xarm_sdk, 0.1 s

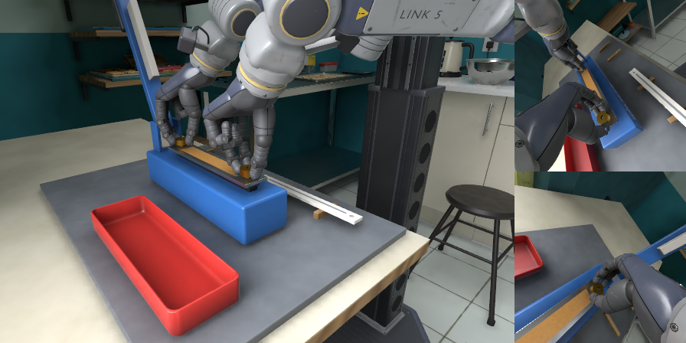R 503 -99 114, -1 0 -100, 49 -87 -1, 17, tips 17 31 124, 24 62 125, 6 63 125, -10 41 57, -22 41 51. L 502 100 114, 0 0 -100, 8 100 0, 17, tips 14 -30 124, 24 -62 125, 6 -62 125, -10 -41 57, -22 -41 52. Base. Camera 772 451 286, -59 -72 -38, -77 64 -1
right.set_servo_cartesian([503.1, -98.7, 114.5, -179.4, 0.5, 29.5])
right.set_gripper_position(147)
right.move_thumb(16.8, 31.3, 124.4)
right.move_index(24.2, 62.3, 125.4)
right.move_middle(5.6, 63.5, 125.3)
right.move_ring(-9.8, 41.1, 56.9)
right.move_little(-21.7, 41.4, 51.5)
left.set_servo_cartesian([501.7, 100.5, 113.7, -180.0, -0.2, 175.5])
left.set_gripper_position(155)
left.move_thumb(13.9, -29.5, 124.1)
left.move_index(23.6, -62.4, 124.9)
left.move_middle(6.1, -61.7, 125.5)
left.move_ring(-9.6, -40.9, 57.3)
left.move_little(-21.6, -41.0, 51.8)
base.move(0.0, 0.0, 0.0)

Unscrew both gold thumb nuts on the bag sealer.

right.set_servo_cartesian([502.5, -99.9, 113.0, -179.4, 0.6, 54.5])
right.set_gripper_position(18)
right.move_thumb(16.4, 48.5, 119.3)
right.move_index(22.7, 54.9, 123.0)
right.move_middle(5.5, 55.2, 122.0)
right.move_ring(-10.6, 41.8, 56.7)
right.move_little(-21.3, 41.1, 51.4)
left.set_servo_cartesian([500.8, 100.4, 113.1, -179.9, -0.2, 200.5])
left.set_gripper_position(22)
left.move_thumb(16.2, -45.8, 119.3)
left.move_index(22.4, -55.2, 122.8)
left.move_middle(5.7, -52.4, 122.1)
left.move_ring(-9.7, -41.1, 57.0)
left.move_little(-21.4, -41.1, 51.5)
